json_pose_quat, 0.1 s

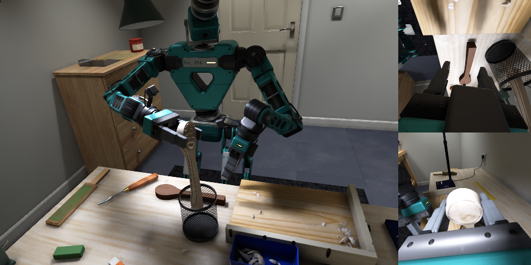R 606 128 287, 27 94 -21, 96 -24 17, 60. L 490 205 111, 21 -37 -91, 96 -9 26, 58. Camera 1149 351 608, -83 -30 -47, -30 95 -8
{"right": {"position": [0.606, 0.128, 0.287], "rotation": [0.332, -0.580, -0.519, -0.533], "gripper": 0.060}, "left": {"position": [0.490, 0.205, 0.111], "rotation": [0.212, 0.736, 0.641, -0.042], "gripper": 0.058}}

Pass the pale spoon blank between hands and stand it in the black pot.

{"right": {"position": [0.627, 0.140, 0.254], "rotation": [0.332, -0.627, -0.504, -0.492], "gripper": 0.050}}
